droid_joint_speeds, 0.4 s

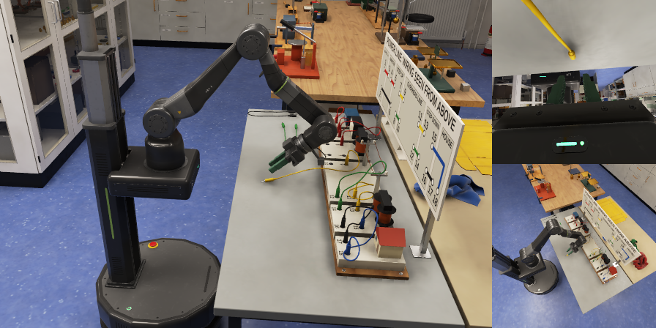R joints 4 54 74 -4 99 -4, 465 -104 65, -74 -2 -67, 2 -100 0, 30. Torso joints 425. Base. Camera 452 -1514 854, -5 87 -49, 100 7 2

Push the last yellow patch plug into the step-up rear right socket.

[-0.01, 0.07, 0.01, -0.02, -0.09, -0.02, 0.72, 0.000, 0.000, 0.000, 0.000]
